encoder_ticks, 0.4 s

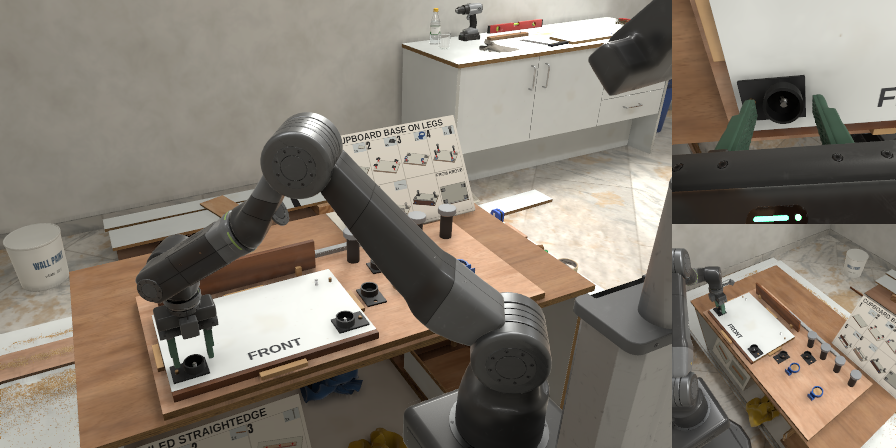R joints -55 53 71 0 56 -125, 451 444 890, 0 0 -100, 0 -100 0, 56. Torso joints 479. Base. Camera -508 520 1671, 81 -33 -48, -39 -92 -3
1423,2653,2853,2049,2684,626,56,479,0,0,2048

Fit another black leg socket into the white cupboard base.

1492,2583,2939,2049,2669,652,56,479,0,0,2048
